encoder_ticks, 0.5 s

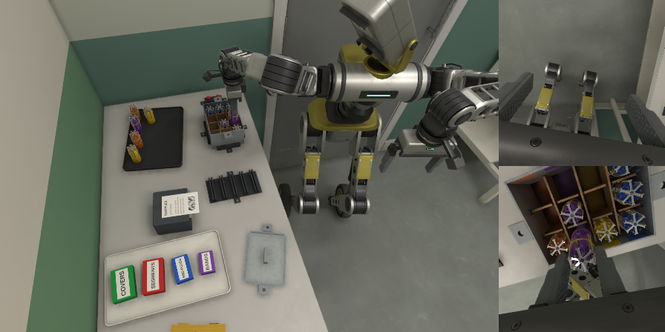R joints 131 19 73 137 60 64 -73, 23 -464 142, 0 0 -100, -99 -16 0, 31. L joints 127 10 -96 79 -54 97 -111, 403 -7 300, 0 0 -100, 0 -100 0, 110. Torso joints 330. Base. Camera 852 -421 934, -58 1 -81, 0 100 1
3539,2262,2878,3604,2733,2774,1214,31,3492,2160,953,2946,1429,3156,790,110,330,0,0,2048

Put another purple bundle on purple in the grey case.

3554,2327,2982,3628,2848,2670,1152,27,3492,2160,953,2946,1429,3156,790,110,330,0,0,2048
